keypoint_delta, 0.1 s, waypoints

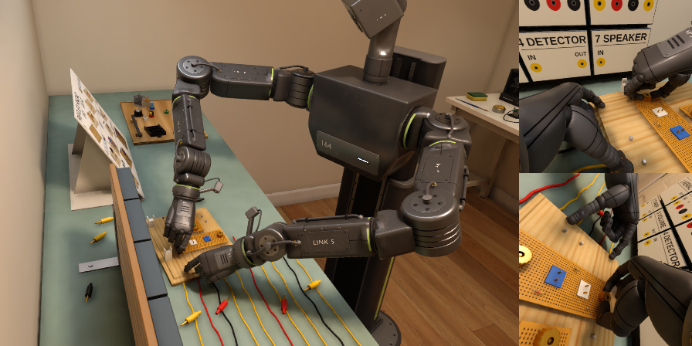R -141 657 804, -25 97 -2, 14 1 -99, 3, tips 10 28 91, 15 51 92, 6 36 54, -8 34 49, -18 34 44. L -72 654 745, -31 76 56, 88 1 47, 58, tips 13 11 103, 13 -82 105, 5 -36 62, -9 -33 56, -18 -33 51. Base. Camera 679, 4 48 88, 100 -8 0

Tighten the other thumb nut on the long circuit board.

R500501493505501509494500518t510526479i507473478m500501499r500501499l500500499 L498502501500500496508502501t500499500i497504501m500500501r500500500l500500500 B500500500
